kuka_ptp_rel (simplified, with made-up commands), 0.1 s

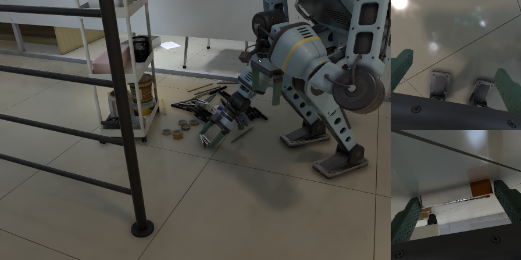R joints 30 -2 9 52 -33 15 -155, 386 -266 18, 74 2 -67, -2 100 0, 98. L joints 66 27 -64 135 31 -115 78, 336 99 363, 0 0 -100, 0 -100 0, 110. Torso joints 23. Camera 866 964 812, -29 -82 -49, -93 35 -4

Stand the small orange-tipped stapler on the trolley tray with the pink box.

R: GRIP(92.0)
